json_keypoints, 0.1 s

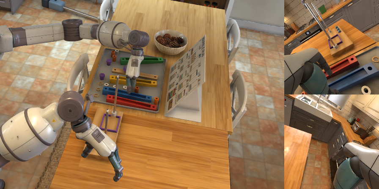R 777 -553 288, 0 0 -100, 87 -50 0, 119, tips 21 -14 152, 30 130 154, 6 130 155. L 856 134 73, 0 1 -100, -3 100 1, 28, tips 21 -24 153, 22 -92 154, 9 -54 93. Base. Camera 816 -1384 1345, 6 75 -65, 99 3 12
{"right": {"points": [776.6, -553.2, 408.0, 716.4, -518.5, 288.0, 837.0, -587.5, 288.0], "thumb": [21.3, -13.6, 151.9], "index": [29.9, 129.6, 153.6], "middle": [5.8, 130.2, 154.5]}, "left": {"points": [856.1, 132.6, 193.1, 855.2, 158.0, 73.4, 856.5, 109.8, 72.8], "thumb": [21.4, -24.3, 153.1], "index": [22.0, -91.6, 154.3], "middle": [8.5, -54.2, 93.0]}, "base": [0.0, 0.0, 0.000]}

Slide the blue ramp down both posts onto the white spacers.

{"right": {"points": [776.5, -553.8, 407.7, 716.4, -518.9, 287.7, 837.1, -587.9, 287.7], "thumb": [21.2, -13.5, 151.9]}, "left": {"points": [855.4, 130.8, 192.7, 854.0, 154.7, 72.7, 856.9, 106.9, 72.7], "thumb": [21.3, -24.5, 153.1], "index": [21.9, -91.7, 154.3], "middle": [7.7, -54.3, 92.7]}, "base": [0.0, 0.2, 0.000]}
